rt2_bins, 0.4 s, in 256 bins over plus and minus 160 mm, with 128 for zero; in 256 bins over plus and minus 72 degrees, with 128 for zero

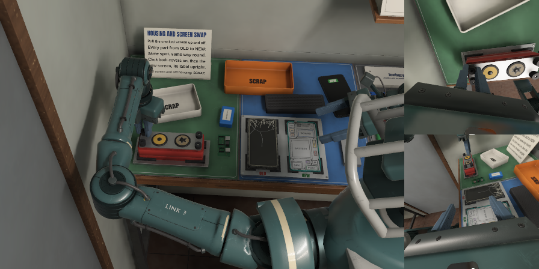R 365 4 147, 20 84 -51, 97 -24 -1, 78. L 488 434 73, 0 0 -100, -56 -83 -1, 16. Base. Camera -308 417 1010, 62 -11 -77, -17 -98 0

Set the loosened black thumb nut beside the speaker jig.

0 128 128 128 128 128 128 73 128 128 128 127 128 213 235 128 128 128
